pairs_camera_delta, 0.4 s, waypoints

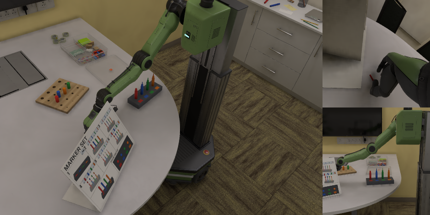R -369 138 1569, -9 71 70, -66 49 -57, 14, tips 17 26 106, 17 68 108, 7 43 74, -10 40 66. Base. Camera 1247, 8 -71 -70

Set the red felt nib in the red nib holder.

position x=+0 y=+16 z=+15 grip=-1 thumb thumb_x=+0 thumb_y=+0 thumb_z=+0 index index_x=+0 index_y=+0 index_z=+0 middle middle_x=+0 middle_y=+0 middle_z=+0 ring ring_x=+0 ring_y=+0 ring_z=+0 | base forward=+0 left=+0 turn_left=+0.0
